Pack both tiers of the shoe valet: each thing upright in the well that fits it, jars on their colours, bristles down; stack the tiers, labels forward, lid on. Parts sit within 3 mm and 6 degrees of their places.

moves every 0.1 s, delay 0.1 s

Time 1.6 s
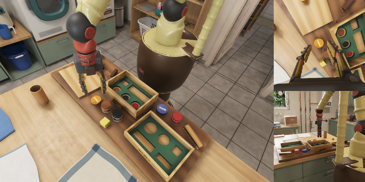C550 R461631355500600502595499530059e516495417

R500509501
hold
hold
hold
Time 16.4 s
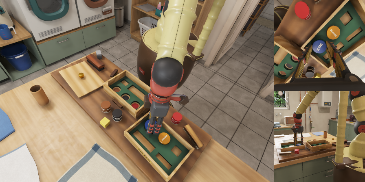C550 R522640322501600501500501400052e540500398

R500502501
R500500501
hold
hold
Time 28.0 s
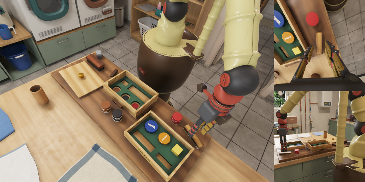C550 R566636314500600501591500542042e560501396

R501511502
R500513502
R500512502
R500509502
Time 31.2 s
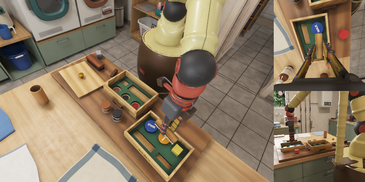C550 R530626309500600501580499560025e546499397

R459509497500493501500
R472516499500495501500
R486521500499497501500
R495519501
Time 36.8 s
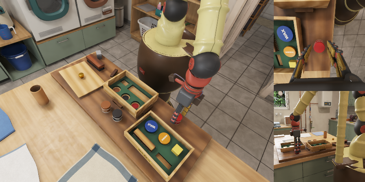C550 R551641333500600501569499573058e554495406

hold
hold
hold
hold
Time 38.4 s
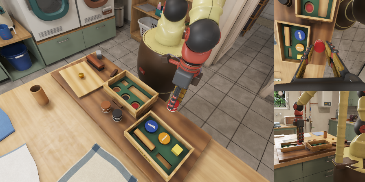C550 R540621338500600501553499585040e551487419

R447497524500474501500
R448500523501474501500
R450503522500475501500
R458510518500479501500
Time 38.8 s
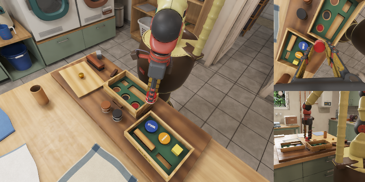C550 R518620346501600501519499598040e544485424

R467516515500484502500
R481522509501491502500
R493526504500496501500
R500524502
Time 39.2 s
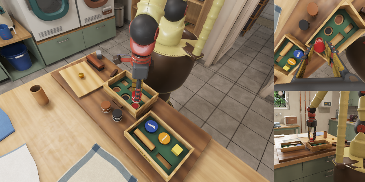C550 R506628350500600501500499600040e538487422

R501516502
R501507502
hold
hold
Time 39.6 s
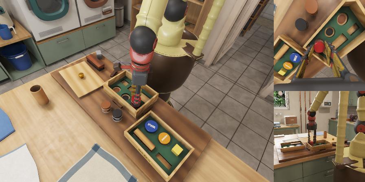C550 R507635350500600501499499600040e536490418

R500498501
R500501501
R500503501
R500504501
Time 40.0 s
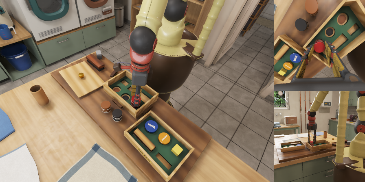C550 R506635350500600501499499600040e536490418

R500503501
R500504501
R500504501
R501504502
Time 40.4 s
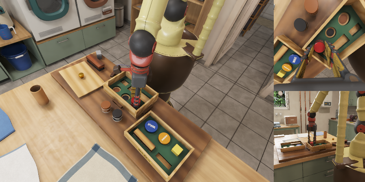C550 R506638350500600501500499600040e535492416

R501504502
hold
hold
R500499501
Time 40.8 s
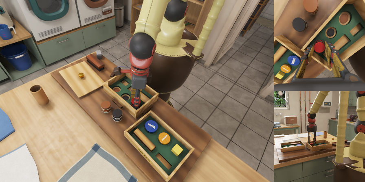C550 R506639350500600501500499600040e535492415

hold
R500499501500500501510
R500499501500500501506
hold
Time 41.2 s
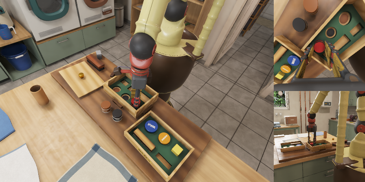C550 R506639350499600501500499600040e535493415

hold
hold
hold
R501497502
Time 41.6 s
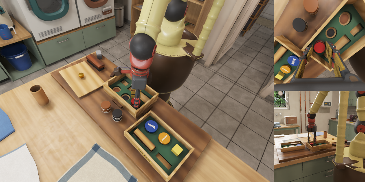C550 R506640350499600501500499600046e535493415

R501487502
R500476501
R498468499499498502500
R495467498500495505503
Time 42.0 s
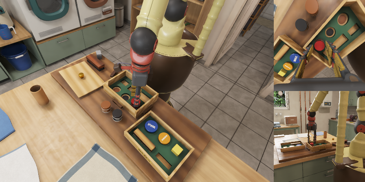C550 R506634350499600501499499600046e536491418

R489474494500490511503
R483483489499486516503
R479492485497483520503
R477496484496481521503
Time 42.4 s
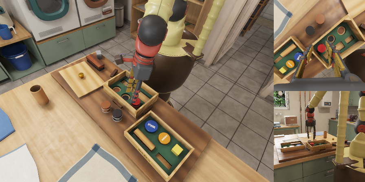C550 R501625346482598497484500599048e540487422

R478498484495481521500
R480499485493481520500
R483503487493484518500
R487506490493487514500
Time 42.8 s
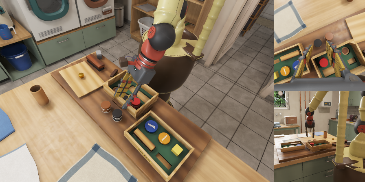C550 R492625339458589481458499591049e543489423

R492509493495491509500
R496510496497494505500
R498507499
R500503501499499501500
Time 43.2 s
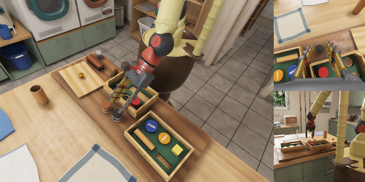C550 R488629336451583471448499585049e543494424

hold
hold
R500508502
R500520502499500500500
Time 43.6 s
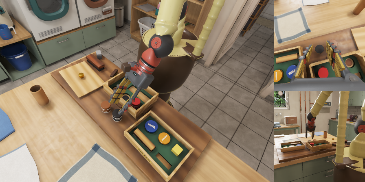C550 R488630336451582470448500585049e544495425

R500526502
R500522501
R501516502
R501510502
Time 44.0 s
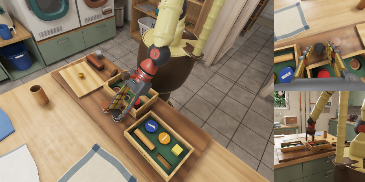C550 R488640336451582470448500585049e542502421

R501504502
hold
hold
R500498502500501500482
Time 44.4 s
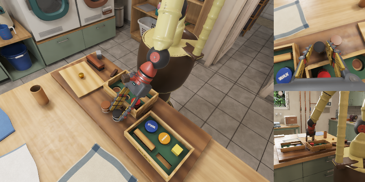C550 R488642336451582470448500585049e542504420

hold
R501499501
hold
hold
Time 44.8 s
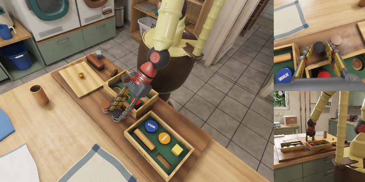C550 R488642336451582470448500586046e542504420

hold
R500498502
hold
hold
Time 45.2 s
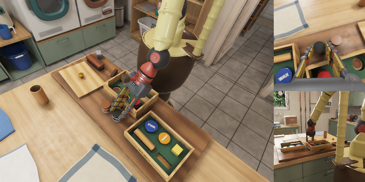C550 R488642336451582470448500586041e542504420

hold
R500487501
R500475501
R501463501
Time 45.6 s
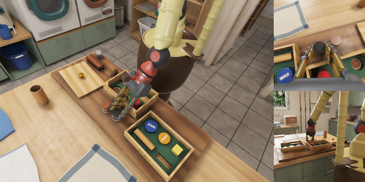C550 R488640336451582470448500586041e542503420

R501462504
R502465508500503500500
R505472515500506500500
R510480528500512500500
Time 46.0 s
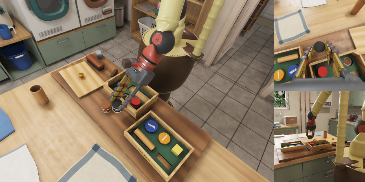C550 R489625338450582471451501587041e544494427

R514487540501518500500
R516496546501520500500
R515504544501520500500
R512513536501516500500
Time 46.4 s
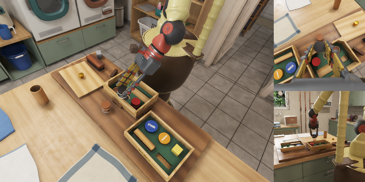C550 R494621353445582484472500596041e549489435

R508519525501512500500
R504524514
R502525506500502500500
R501521503
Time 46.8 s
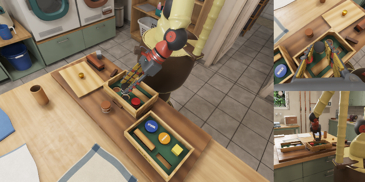C550 R496630362443582493486499599041e549492434

R501513502
R501505502
hold
hold
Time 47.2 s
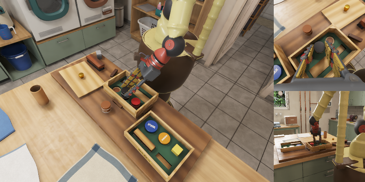C550 R497636362443582492486499599041e549495430

hold
hold
R500501500
R500503501500501500500
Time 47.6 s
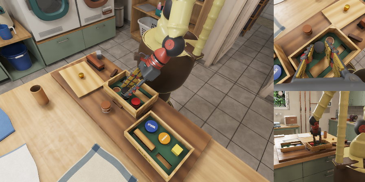C550 R497636362443582492486500599041e549495430

R500504501
R501504501
R501504501
R500504502
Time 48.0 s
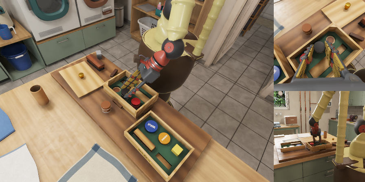C550 R497638362443582493487499599041e548497428

R500504502
R500504502
R501502501
hold
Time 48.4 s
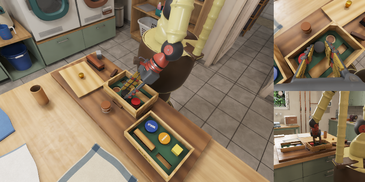C550 R496641362443582493487499599041e548498427

hold
R500499501500500500510
R500499501500500500505
hold
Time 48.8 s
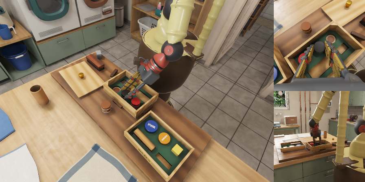C550 R497641362443582493487499599041e548498427

hold
hold
hold
hold
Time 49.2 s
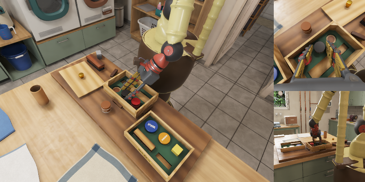C550 R496641362443582493487499599047e548498426

hold
hold
R500488502
R500476502499500500507
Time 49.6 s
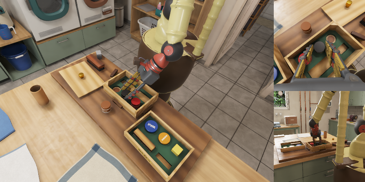C550 R496641362443582493487499599046e548498426

R499466500499502500500
R496464498500505501500
R489470491501511504500
R482480485501519506500
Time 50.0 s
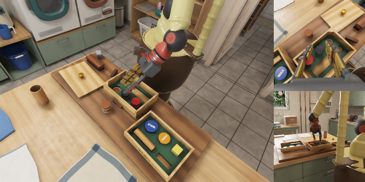C550 R495627361442581495491500600051e549493432

R476490480501525508500
R472495478502528510500
R472499479503529510500
R474500480503528510500
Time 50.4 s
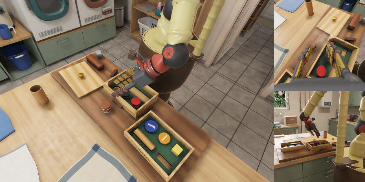C550 R485624352435574519527499596053e546498416

R478504483503524509500
R482510487503519507500
R488513493502513505500
R493512497501506503500
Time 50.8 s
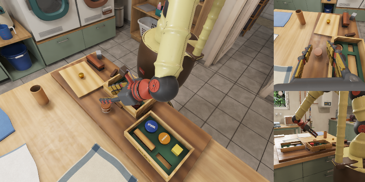C550 R477627344438566543556499583053e539511395

R498507501500502501500
hold
hold
hold
